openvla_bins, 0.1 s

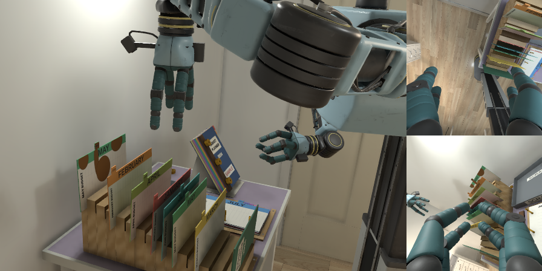R 175 35 1164, -95 4 -31, -22 62 75, 13, tips 19 -14 131, 19 15 131, -19 14 131, -19 -14 131. L -53 -42 713, -6 94 33, 11 -33 94, 112, tips 19 66 131, 19 -66 131, -19 -66 131, -19 66 131. Base. Camera 663, 6 -94 -33

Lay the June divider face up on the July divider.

123 117 123 138 118 131 30 128 128 128 128 128 128 128 128 128 128 128 128 128 128 128 128 128 128 255 128 128 128 128 128 128 128 128 128 128 128 128 128 128 128
